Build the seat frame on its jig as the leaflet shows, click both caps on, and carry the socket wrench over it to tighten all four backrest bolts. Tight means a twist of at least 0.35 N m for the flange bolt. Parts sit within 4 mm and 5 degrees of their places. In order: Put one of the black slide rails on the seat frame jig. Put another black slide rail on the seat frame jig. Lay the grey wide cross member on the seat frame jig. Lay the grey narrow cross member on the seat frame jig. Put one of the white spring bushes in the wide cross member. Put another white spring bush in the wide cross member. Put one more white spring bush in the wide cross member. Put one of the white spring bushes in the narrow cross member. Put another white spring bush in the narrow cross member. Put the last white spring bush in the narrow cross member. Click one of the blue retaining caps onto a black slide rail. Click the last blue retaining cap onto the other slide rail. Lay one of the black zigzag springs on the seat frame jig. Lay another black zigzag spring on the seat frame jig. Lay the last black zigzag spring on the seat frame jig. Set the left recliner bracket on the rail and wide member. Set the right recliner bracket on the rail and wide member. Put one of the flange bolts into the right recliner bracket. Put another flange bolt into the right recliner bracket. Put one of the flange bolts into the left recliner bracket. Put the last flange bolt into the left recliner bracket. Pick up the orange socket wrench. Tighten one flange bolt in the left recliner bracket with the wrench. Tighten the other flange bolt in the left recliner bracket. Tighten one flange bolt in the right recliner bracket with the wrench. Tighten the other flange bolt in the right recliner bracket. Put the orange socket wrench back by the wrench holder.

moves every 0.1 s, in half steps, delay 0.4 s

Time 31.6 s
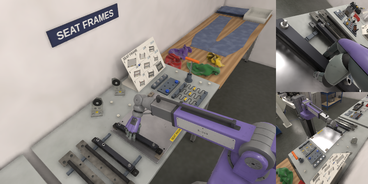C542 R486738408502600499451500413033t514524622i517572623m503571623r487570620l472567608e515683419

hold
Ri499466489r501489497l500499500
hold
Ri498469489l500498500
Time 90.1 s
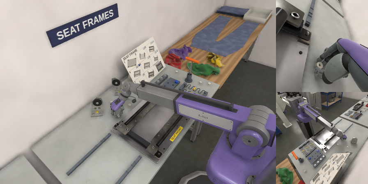C542 R455747458500600500414500449011t516534621i524561622m507559623r492530572l483531564e496691460

Rm499495498r500500496l500500498
R504494500i500496499
R509472495500498500500t500508497r500500497
R518446488502494499500r500500497
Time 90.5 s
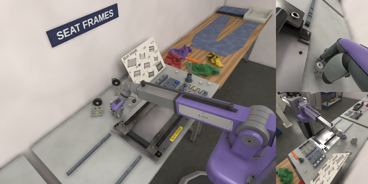C542 R455747458500600500414500449011t516534621i523562623m507559623r492529568l483531559e496691460

R538424470502484499500t500510497i499495499m500493498
R561414453501474497500
R582412441499466498500t500510497i499495499
R591422436498460501500m500493497
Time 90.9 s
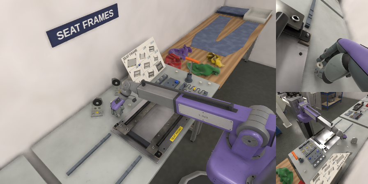C542 R456743457500600500415500448011t516534622i524561622m506559623r492528565l483531557e497690460

R597448435498458501500t500511496
R594480439497462499500
R573512458496474497500
R548532476498486496500
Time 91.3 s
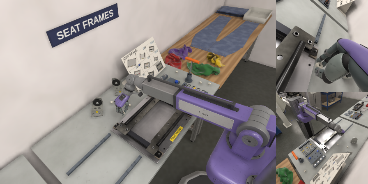C542 R466729449500600501424501435010t516534622i524560622m506558623r492528564l483531557e504675454

R523528492499494498500
R510512497
hold
hold
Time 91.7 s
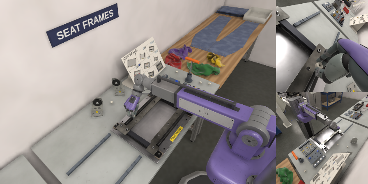C542 R484724437499600500443500418010t516534622i524560622m506558623r492528564l483531557e516671446

hold
R501510502
R499520503
R499526503
R501522502
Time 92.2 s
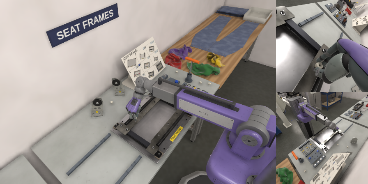C542 R486727436500600500444500417010t516534622i524560622m506558623r492528564l483531557e518674445

R503512501
hold
hold
Rt499508497i499497499m500495498
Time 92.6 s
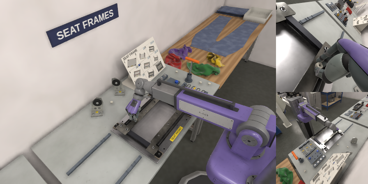C542 R486731437500600500444500417010t516534622i524560622m506558623r492528564l483531557e517677446

R500496500t500503499i500499500m500498499r500500499
Rt500499500i500501500m500501500r500500501
R502494499r499500500
R503488501t500499500m500501500r500500499
R503480501t500499500i500501500r500500499
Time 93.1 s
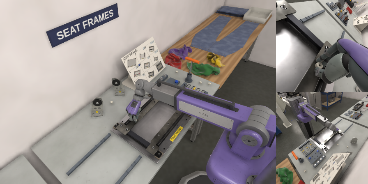C542 R486732437500600500444500417010t516534622i524560622m506558623r492528564l483531557e518678446

R503484501t500497500i500503501m500503500
Rt500493500i500507500m500509499r500500503l500500502
Ri500506500l500500505
Rt499497500r499502509l500501510
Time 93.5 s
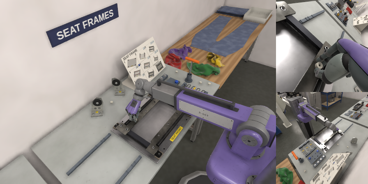C542 R486731437500600500444500417014t516532622i524562623m506560624r492528565l483530557e517677446

Rm500502500l500501507
R497488506500504500500t499500500i500502500m500501500r499501505
R486468517500510500500t500498500i500503500m500502500r500501503l500501502
R468458541500524500500r500501503l500501502
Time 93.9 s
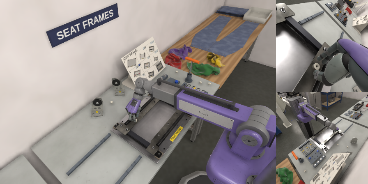C542 R486729437500600500444500417027t516526622i524568623m506568623r492528567l483530560e517676446

R445462567500540500500r500501503l500501502
R427474588500552500500l500501505
R418484600501558502500
R414494605501562502500r500500501
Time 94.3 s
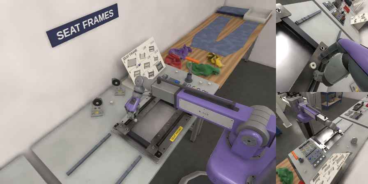C542 R484726439500600500440500420030t515525622i524570623m506570623r492530575l482531566e517674447

R416506604501564502500
R417520603501564502500
R417532603502562504500
R421544594504556503500
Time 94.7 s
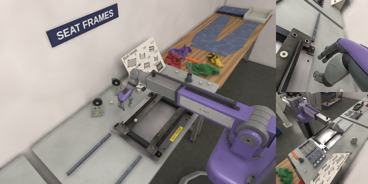C542 R468721457501600500416501446032t515524622i524571623m506571623r492531578l482532570e510669457

R432552583504550503500
R444554568503542501500
R461546549503532501500
R476532531504520503500
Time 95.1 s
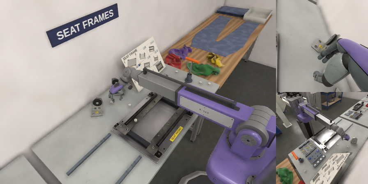C542 R453725475501600499402501482032t515524622i524571623m506571623r492531579l482532570e499672468

R492516514502510504500
hold
hold
R502522499502500499500
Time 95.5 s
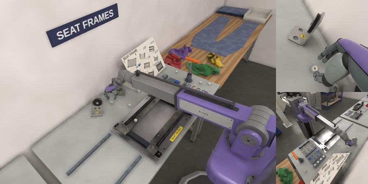C542 R440736490501600499401501513032t515524622i524571623m506571623r492531579l482532570e488681474

R500544500
R500546500
R502532499
R504514498
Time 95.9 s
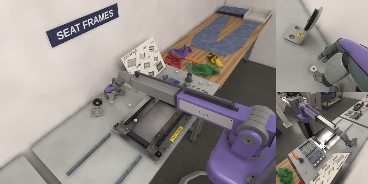C542 R440738491500600500401500516032t515524622i524571623m506571623r492531579l482532570e487684475

R502504499
hold
hold
R503498501
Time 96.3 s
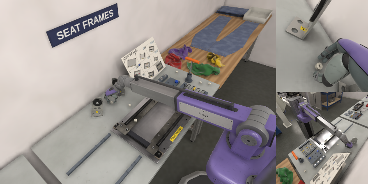C542 R439746491500600500401500516032t515524622i524571623m506571623r492531579l482532570e486691475

Rt500503500i500497500m500497500
Rt500505500i500495500m500495500
hold
Rt500504500i500495500m500495500
Rt500504500i500495500m500495500
Rt500504500i500495500m500495500
Rt500504500i500495499m500495500
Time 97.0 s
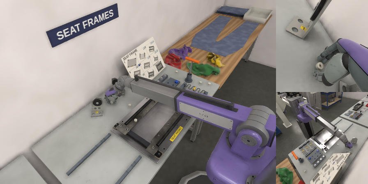C542 R439747491500600500401500516025t515527622i524568623m506568623r492531579l482532570e486692475

Rt500504500i500495499m500495500
Rt500499500m499500500
Ri500501501m500501500
Rt500506498m500497499r500500499l500500499
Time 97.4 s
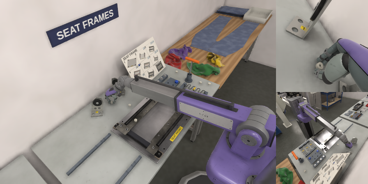C542 R439747491500600500401500516015t515532622i524562623m506562623r492531579l482532570e486692475

Rt501511497i499499500m500494498r500499496l501499497
Rl501499496
Ri499497499m500493497r500499496l502499496
Ri499497499r500499496l502499496
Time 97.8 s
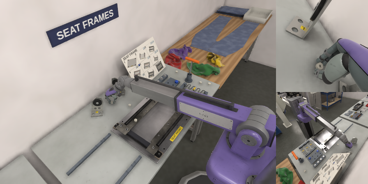C542 R439747491500600500401500516015t515531622i524560622m506562623r492531579l482532570e486691475

R504494498t500509497m500492497r500499496l502500496
R507474496500496500500r500499496l501499496
R516452491500492500500r500499496l501499496
R536430482500482500500r500499496l500499496
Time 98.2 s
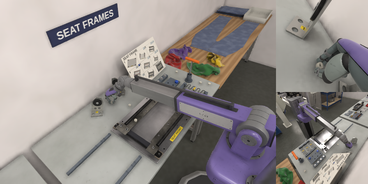C542 R439747491500600500401500516012t516534622i524561623m507561623r492530575l483531566e486692475

R557420471500472500500r500499496
R576422460500462500500t499511496i500496499m499492497r500499496
R589428454498456501500t500512496r500499496l500501499
R599442448498450501500m499491497r500500496l500501499
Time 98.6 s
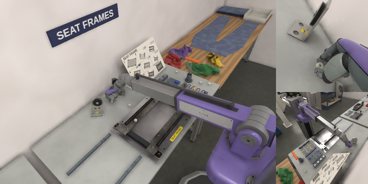C542 R441742490500600500401500513012t516534622i523561622m507560623r492529571l484530561e488688474

R608458443497446499500t500512496m499491496
R611474441499442498500
R613486440499440498500
R613496440497442499500
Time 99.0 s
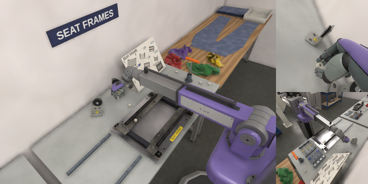C542 R457726482499600501401500485011t516534622i524560622m507561623r492528567l483530558e500674472

R611502441496442497500
R604508445498446496500
R592514452498452496500
R569524464498464496500
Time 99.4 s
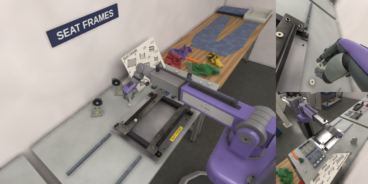C542 R479721470499600502415500447011t516534622i524560622m506560623r492528565l483531557e517669469

R544528476497478499500
R521520488497490499500
R510508497499496498500
R503500501
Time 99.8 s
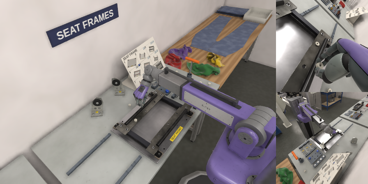C542 R499723459499600501438500421011t516534622i524560622m506560623r492528565l483531557e529670464

hold
hold
hold
R500510500
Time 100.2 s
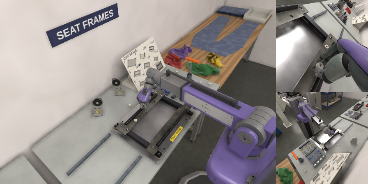C542 R503727457499600500444500417011t516534622i524560622m506560623r492528565l483531557e532674463

R500522500
R502526499
R502522499
R502514499
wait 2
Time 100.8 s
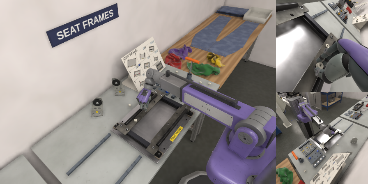C542 R502728457500600500444500417011t516534622i524560622m506560623r492528565l483531557e531676463

Rt499509497i499498500m500494498
R502496499t500503499i500499500m500498499r500500499
Rt500499500i500501500m500501500r500500501
R502494499r499500500
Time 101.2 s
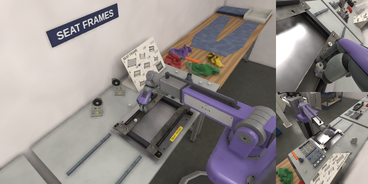C542 R502732457500600500444500417011t516534622i524560622m506560623r492528565l483531557e531679463

R500486500t500499500i500501500m500501500r500500499
R503480501t500499500i500501500r500500499
R503484501t500497500i500503500m500503500
Rt500494500i500507500m500507499r500500503l500500503
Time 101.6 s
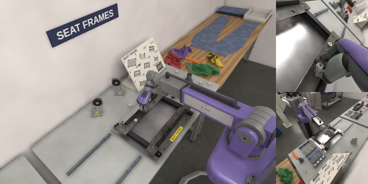C542 R502732457500600500444500417013t516533622i524561623m506561623r492528566l483531557e531678463

Rt500495500r500501505l499500505
Rr500501505l500499507
Rm500501500r500501504l500501508
Rr499501505l500501504
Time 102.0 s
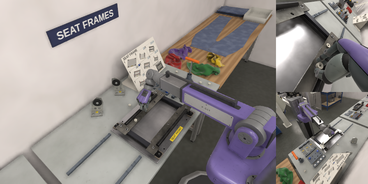C542 R502729457500600500444500417016t515531622i524562623m506563624r492528566l483531557e531676463

R504496503t500498500i500501500m500501500r499501503l500501503
R511482517500508500500t500497500i500502500m500502500r499501503l500501502
R520470537498520501500r500501503l500501502
R535470563498536501500t500499500l500501502
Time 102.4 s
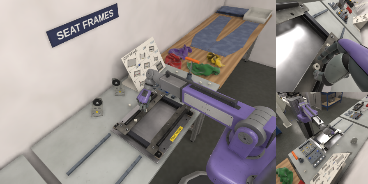C542 R502729457500600500444500417027t515527622i524569623m506569623r492529572l483530564e531676463

R547478581499550503500r500501502l500501502
R556490593499560503500l500500503
R558496596501564502500l500500503
R557498599501564502500
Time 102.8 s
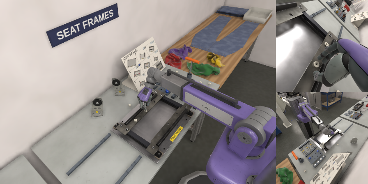C542 R504727460500600500439500421031t515524622i524570623m506570623r491530576l482532567e534674466

R558498598501564502500
R558500598501566502500
R556502597503566501500
R556502597503566501500
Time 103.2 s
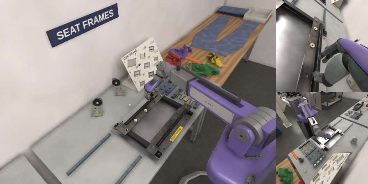C542 R514724478498600499413498450031t515524622i524571623m506571623r491531578l482532570e550672475

R556502597503566501500
R554502598503566501500
R553504596504564498500
R552506599504566498500
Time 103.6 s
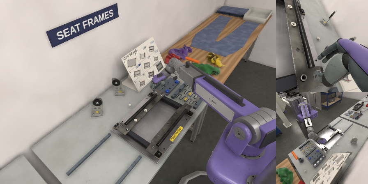C542 R525724498497600499400497493031t515524622i524571623m506571623r491531579l482532570e564672481

R551508597504566498500
R550510598502566499500
R550512598501566497500
R549514597501566497500
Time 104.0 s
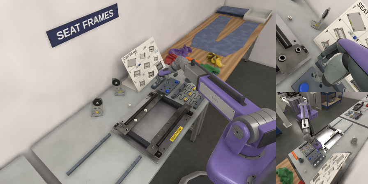C542 R536725518497600501408496538031t515524622i524571623m506571623r491531579l482532570e573673487

R550516596501564497500
R554518594501566497500
R557520592501566497500
R558522589501566497500
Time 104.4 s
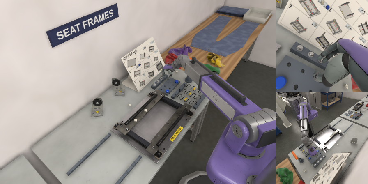C542 R547727539498600502435498576031t515524622i524571623m506571623r491531579l482532570e576675495

R562522587499566498500
R562524580500562500500
R559522570502556499500
R546518555502544499500
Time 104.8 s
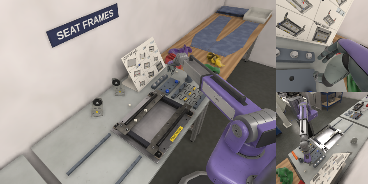C542 R558731558500600501475499597031t515524622i524571623m506571623r491531579l482532570e575678507

R533512539502532499500
R519506522501520497500
R508500507501508497500
hold
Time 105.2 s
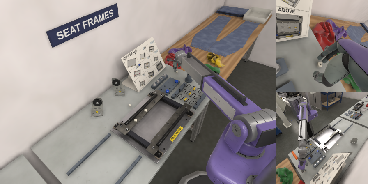C542 R570736574499600500518501598031t515524622i524571623m506571623r491531579l482532570e576682522

hold
R499498498
hold
hold
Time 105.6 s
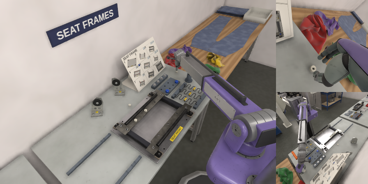C542 R575738580500600500533500594031t515524622i524571623m506571623r491531579l482532570e575684528

R498498496
hold
hold
R499498498
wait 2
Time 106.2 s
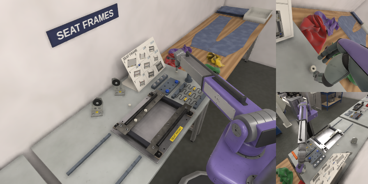C542 R574738580500600500532500595031t515524622i524571623m506571623r491531579l482532570e575684528

R500520500
R501542502
R501546502
R502534499
R501516497
hold
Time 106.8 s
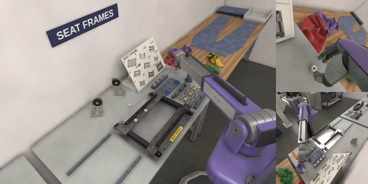C542 R574739579500600500532500595031t515524622i524571623m506571623r491531579l482532570e575685528

hold
hold
Rt500504500i500498500m500497500
Rt500505500i500497500m500495500
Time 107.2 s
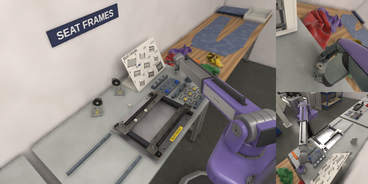C542 R574747580500600500532500595031t515524622i524571623m506571623r491531579l482532570e575692528

Rt500505500i500497500
Rt500505500i500497500m500495500
Rt500504500i500496500m500495500
Rt500504500m500495500
Rt500504500i500496500m500495500
Rt499504500i500496500m500495500
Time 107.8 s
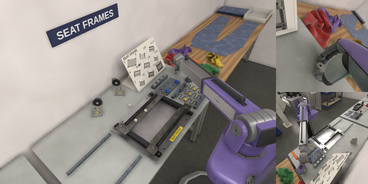C542 R574747580500600500532500595024t515528622i524568623m506567623r491531579l482532570e575692528

Rt499500500i500496500m500500499
Ri500496499m500500499
Ri500496499
hold
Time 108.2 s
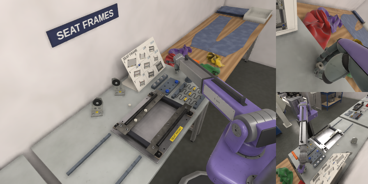C542 R574747580500600500532500595015t516533622i524564623m506562623r491531579l482532570e575692528

Rt501506498i499501500m500499499r500500499
Rt501511497i499499500m500496499r500499496l501500497
Rl502499496
Rt501508498i499496500r500499496
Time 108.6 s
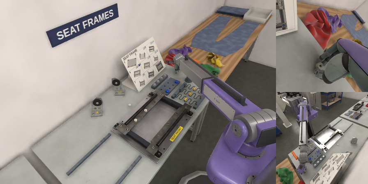C542 R574747580500600500532500595014t515532622i524560622m506561623r491531579l482532570e575692528

Rt500506498m500495498r500499496l501499496
Rr500499496l501499496
Rr500499496
Rt500507497r500499496l501500496
